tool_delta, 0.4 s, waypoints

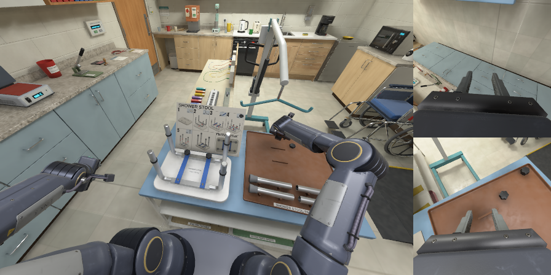R 443 600 605, 39 79 47, 80 -4 -60, 45. L -457 508 304, -37 77 52, -23 47 -85, 45. Base. Camera 728, 0 71 70, 100 0 0

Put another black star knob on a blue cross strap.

R524589602503504503500 L500500500
